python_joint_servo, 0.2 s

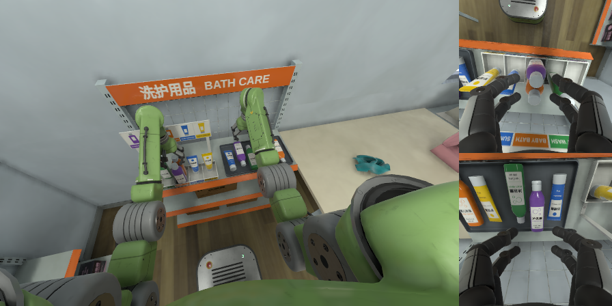R joints 1 11 62 41 135 128 43, 632 -203 191, 21 0 -98, -1 100 0, 55, tips 18 -36 147, 18 36 147, -18 36 147, -18 -36 147. L joints -5 -4 82 36 62 -151 -18, 535 155 196, 0 0 -100, -7 100 0, 51, tips 19 34 146, 18 -33 146, -18 -34 146, -18 34 147. Torso joints 803. Base. Camera 107 -16 778, 58 -13 -80, -21 -98 0
right.servo_j([0.013, 0.191, 1.082, 0.720, 2.353, 2.231, 0.755])
right.gripper.move(0.055)
right.move_thumb(0.018, -0.036, 0.147)
right.move_index(0.018, 0.036, 0.147)
right.move_middle(-0.018, 0.036, 0.147)
right.move_ring(-0.018, -0.036, 0.147)
left.servo_j([-0.094, -0.068, 1.432, 0.623, 1.084, -2.628, -0.319])
left.gripper.move(0.051)
left.move_thumb(0.019, 0.034, 0.146)
left.move_index(0.018, -0.033, 0.146)
left.move_middle(-0.018, -0.034, 0.146)
left.move_ring(-0.018, 0.034, 0.147)
torso.move(0.803)
base.move(0.000, 0.000, 0.000)

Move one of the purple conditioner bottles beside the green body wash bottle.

right.servo_j([0.013, 0.193, 1.081, 0.720, 2.353, 2.231, 0.756])
left.servo_j([-0.092, -0.081, 1.379, 0.667, 1.044, -2.578, -0.340])
left.move_middle(-0.018, -0.033, 0.146)
